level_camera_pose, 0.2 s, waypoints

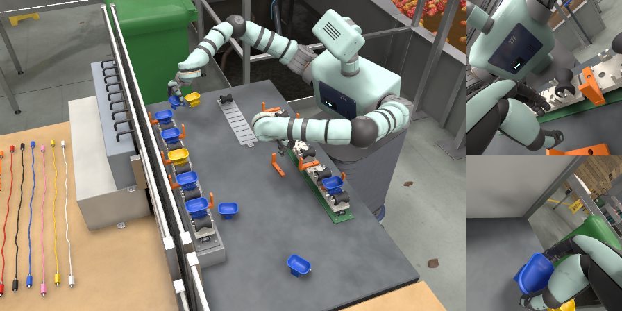R -252 960 1375, -1 100 0, -69 0 73, 59, tips 13 6 105, 18 79 107, 3 76 105. L 168 965 1067, 6 100 7, -67 9 -73, 33, tips 12 -16 104, 17 -62 106, 3 -62 105. Base. Camera 1904, -1 68 73, 100 2 0
R437740594499600500431500573059t500500500i500500500m500500500 L542741517506600507433509427033t500500500i500500500m500500500 B500500500

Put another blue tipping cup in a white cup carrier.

R450738593500600500453500588045t500517499i500493501m501489498 L537743516502600502417503445033i500499500
